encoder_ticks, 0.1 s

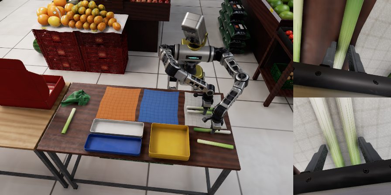R joints 101 -8 -115 80 -73 66 -7, 391 102 25, 0 0 -100, -100 1 0, 69. L joints 90 19 -105 59 -82 77 -52, 570 143 20, 0 0 -100, -100 1 0, 26. Torso joints 341. Base. Camera 1389 -234 1159, -69 -7 -72, -10 100 0
3202,1952,739,2959,1221,2801,1965,69,3073,2267,852,2715,1114,2926,1458,26,341,0,0,2048

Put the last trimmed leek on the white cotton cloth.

3200,1950,739,2953,1221,2802,1960,61,3073,2267,852,2716,1114,2926,1458,17,341,0,0,2048
